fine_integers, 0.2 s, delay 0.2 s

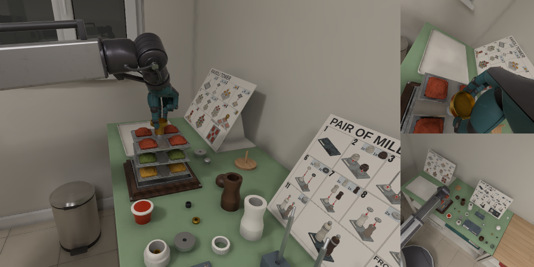R 702 312 192, 2 -3 -100, 14 99 -3, 46, tips 15 17 122, 23 78 123, 6 77 123, -8 30 75, -17 31 66. Base. Camera 780 -378 452, 6 92 -40, 100 -5 4
70161,31215,19161,2260,31134,-471,4583,1519,1681,12198,2338,7835,12344,599,7694,12299,-834,3032,7456,-1691,3114,6580,0,0,0

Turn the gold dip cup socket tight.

70136,31279,19119,13804,28118,-833,3099,1615,3354,11788,2326,7260,12239,608,6606,12003,-820,2862,6830,-1562,3005,6035,2,-8,-1
